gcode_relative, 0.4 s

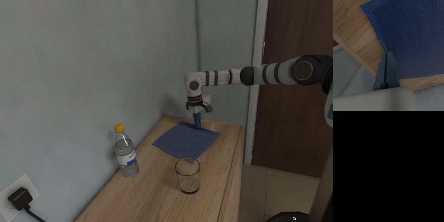R 366 -444 28, -3 6 -100, 87 50 0, 2. Camera 720 280 556, -24 -84 -48, -93 34 -12

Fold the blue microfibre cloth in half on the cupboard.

G91 G1 X26.2 Y16.4 Z9.7 A0.0 B0.0 C0.0 S0.0
